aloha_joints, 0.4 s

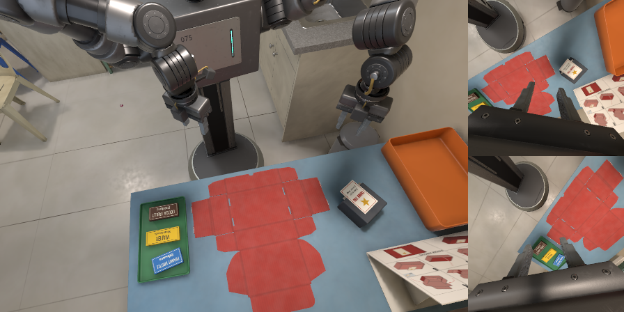R joints 144 16 -118 126 -48 38 -112, 380 -115 1180, -4 1 -100, 74 68 -2, 54. L joints 135 33 -130 104 -68 31 107, 521 298 1154, 3 -1 -100, 74 67 1, 45. Torso joints 774. Base. Camera 810 -104 1717, -48 10 -87, 31 95 -6
[2.358, 0.580, -2.268, 1.812, -1.188, 0.548, 1.860, 0.41, 2.520, 0.284, -2.064, 2.197, -0.846, 0.660, -1.957, 0.50, 0.774, 0.000, 0.000, 0.000]

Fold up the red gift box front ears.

[2.180, 0.642, -2.194, 1.982, -1.114, 0.322, 1.275, 0.41, 2.312, 0.277, -2.133, 2.267, -0.821, 0.378, -1.208, 0.41, 0.775, 0.000, 0.000, 0.001]
